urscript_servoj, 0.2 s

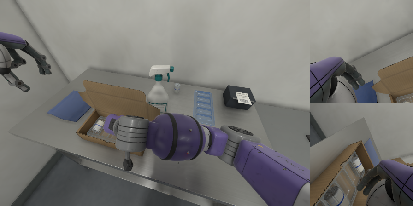R joints 76 12 -77 119 16 -82 7, 414 125 90, 50 -14 -85, 28 96 0, 44, tips 15 17 124, 24 76 125, 6 76 125, -10 40 66. L joints 17 97 35 126 87 -77 42, 430 321 320, 0 0 -100, -100 0 0, 59, tips 15 -9 124, 23 -83 125, 6 -84 125, -10 -40 66. Torso joints 416. Base. Head 0 47. Camera 171 0 497, 68 0 -73, 0 -100 0
servoj([1.3254, 0.2014, -1.3465, 2.0831, 0.2732, -1.4373, 0.1286]) # right
rq_move(139) # right
set_thumb([0.015, 0.017, 0.124]) # right
set_index([0.024, 0.076, 0.125]) # right
set_middle([0.006, 0.076, 0.125]) # right
set_ring([-0.010, 0.040, 0.066]) # right
servoj([0.2993, 1.7015, 0.6067, 2.2031, 1.5126, -1.3401, 0.7243]) # left
rq_move(98) # left
set_thumb([0.015, -0.009, 0.124]) # left
set_index([0.023, -0.083, 0.125]) # left
set_middle([0.006, -0.084, 0.125]) # left
set_ring([-0.010, -0.040, 0.066]) # left
set_torso([0.416])
set_base([0.000, 0.000, 0.0000])
set_head([0.0012, 0.8190])

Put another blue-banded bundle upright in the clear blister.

servoj([1.3101, 0.3149, -1.2502, 2.2068, 0.3823, -1.4632, 0.1431]) # right
set_middle([0.007, 0.076, 0.125]) # right
set_ring([-0.010, 0.040, 0.065]) # right
servoj([0.2987, 1.7048, 0.6070, 2.2045, 1.5133, -1.3389, 0.7276]) # left
set_thumb([0.015, -0.010, 0.124]) # left
set_index([0.023, -0.084, 0.125]) # left
